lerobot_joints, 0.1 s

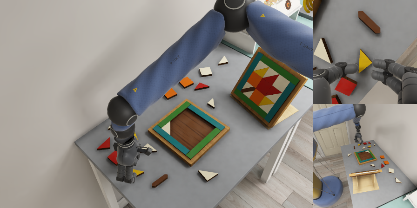R joints 103 1 -117 91 -62 13 58, 727 173 39, 0 1 -100, -53 85 1, 30, tips 0 -27 159, 15 25 160, -15 26 160. Torso joints 714. Base. Camera 203 460 1045, 52 -43 -74, -68 -73 -6
{"j1.pos": 103.0, "j2.pos": 0.5, "j3.pos": -117.2, "j4.pos": 90.6, "j5.pos": -62.5, "j6.pos": 12.6, "j7.pos": 58.3, "grip.pos": 19, "thumb_x.pos": 0.0, "thumb_y.pos": -26.6, "thumb_z.pos": 158.8, "index_x.pos": 15.2, "index_y.pos": 25.2, "index_z.pos": 160.3, "middle_x.pos": -15.2, "middle_y.pos": 25.7, "middle_z.pos": 160.4, "t1.pos": 714.2, "forward.pos": 0.0, "left.pos": 0.0, "turn_left.pos": 0.0}

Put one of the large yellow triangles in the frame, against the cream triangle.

{"j1.pos": 102.4, "j2.pos": 0.4, "j3.pos": -117.5, "j4.pos": 90.5, "j5.pos": -62.4, "j6.pos": 11.9, "j7.pos": 58.6, "grip.pos": 20, "thumb_x.pos": 0.0, "thumb_y.pos": -26.8, "thumb_z.pos": 158.8, "index_x.pos": 15.2, "index_y.pos": 25.2, "index_z.pos": 160.2, "middle_x.pos": -15.2, "middle_y.pos": 26.1, "middle_z.pos": 160.4, "t1.pos": 714.2, "forward.pos": 0.0, "left.pos": -0.1, "turn_left.pos": 0.0}
